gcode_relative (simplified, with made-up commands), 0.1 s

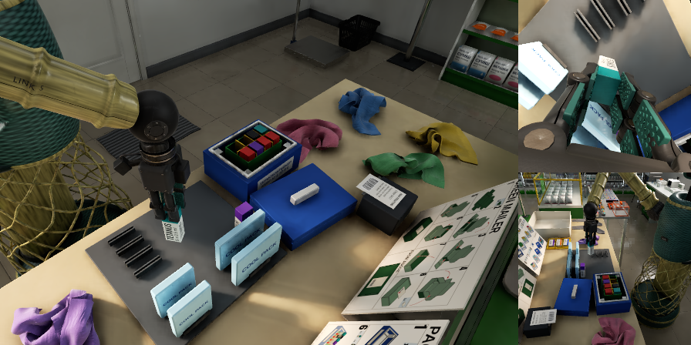R 687 -262 186, 1 0 -100, -12 99 0, 27. Base. Camera 968 -676 756, -16 70 -69, 96 28 6

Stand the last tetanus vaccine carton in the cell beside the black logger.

G91 G1 X2.1 Y14.7 Z15.7 A-0.4 B-0.1 C-1.5 S21.2
